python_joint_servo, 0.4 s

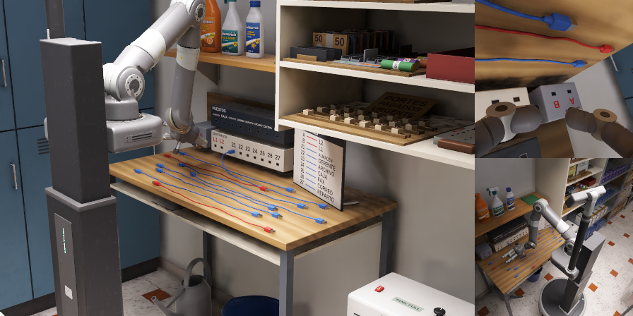R joints -11 52 14 129 -1 -62 -65, 555 320 908, 60 59 -54, -52 80 30, 22, tips 0 -24 158, 30 125 157, 0 21 160, -30 123 159. Torso joints 850. Camera -925 -1676 1544, 63 73 -27, 75 -66 0
arm.servo_j([-0.200, 0.905, 0.241, 2.255, -0.010, -1.089, -1.131])
arm.gripper.move(0.022)
arm.move_thumb(0.000, -0.024, 0.158)
arm.move_index(0.030, 0.125, 0.157)
arm.move_middle(0.000, 0.021, 0.160)
arm.move_ring(-0.030, 0.123, 0.159)
torso.move(0.850)

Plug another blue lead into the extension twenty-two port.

arm.servo_j([-0.164, 0.998, 0.230, 1.967, -0.567, -0.864, -0.947])
arm.move_thumb(0.000, -0.025, 0.158)
arm.move_index(0.030, 0.124, 0.158)
arm.move_ring(-0.030, 0.125, 0.156)
